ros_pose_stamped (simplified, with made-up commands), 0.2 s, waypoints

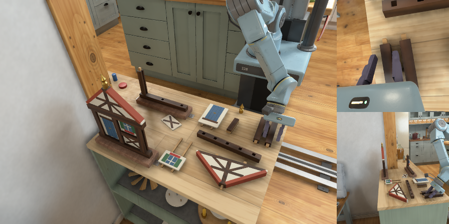R 553 160 27, 68 2 -73, 4 -100 0, 36. Base. Camera 1226 212 716, -60 -44 -67, -52 85 -9
pose: {position: {x: 0.5533, y: 0.1597, z: 0.0274}, orientation: {x: -0.931, y: -0.017, z: -0.365, w: 0.007}}
gripper: {position: 0.0360}
base: {forward: 0.0000, left: 0.0000, turn_left: 0.000}

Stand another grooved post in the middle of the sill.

pose: {position: {x: 0.5573, y: 0.1600, z: 0.0164}, orientation: {x: -0.931, y: -0.017, z: -0.366, w: 0.007}}
